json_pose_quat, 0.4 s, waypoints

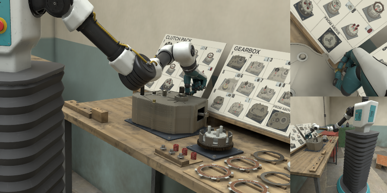R 501 -543 117, 0 0 -100, 92 -38 0, 0, tips 18 36 105, 19 58 108, 6 44 70, -10 40 62, -21 40 56. Base. Camera -1283 -744 534, 95 21 -23, 22 -97 3
{"arm": {"position": [0.501, -0.543, 0.117], "rotation": [0.001, 0.831, 0.556, -0.001], "gripper": 0.000, "thumb": [0.018, 0.036, 0.105], "index": [0.019, 0.058, 0.108], "middle": [0.006, 0.044, 0.070], "ring": [-0.010, 0.040, 0.062], "little": [-0.021, 0.040, 0.056]}, "base": [0.000, 0.000, 0.000]}

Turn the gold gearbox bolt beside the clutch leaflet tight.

{"arm": {"position": [0.501, -0.541, 0.117], "rotation": [0.000, 0.992, 0.130, -0.002], "thumb": [0.020, 0.051, 0.097], "index": [0.021, 0.041, 0.098], "middle": [0.006, 0.044, 0.066], "ring": [-0.010, 0.040, 0.058], "little": [-0.021, 0.040, 0.054]}, "base": [0.000, 0.001, -0.001]}
